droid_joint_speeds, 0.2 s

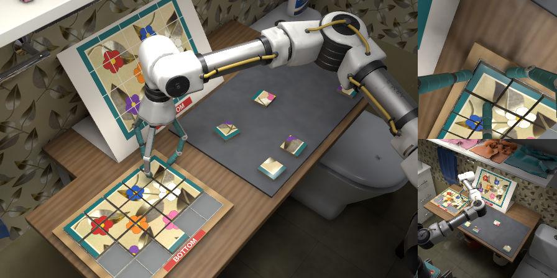R joints 112 34 -99 92 106 -79 -115, 677 -101 32, 3 17 -98, -99 15 0, 57, tips 0 -32 200, 32 19 199, -31 18 200. Torso joints 245. Base. Camera 204 388 859, 36 -56 -74, -84 -55 1

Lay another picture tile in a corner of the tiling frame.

[0.00, 0.00, 0.00, -0.01, 0.00, -0.01, -0.01, 0.63, 0.000, -0.031, 0.000, 0.020, 0.012, 0.000, -0.019, 0.013, 0.001, 0.000, 0.000, 0.000, 0.00]
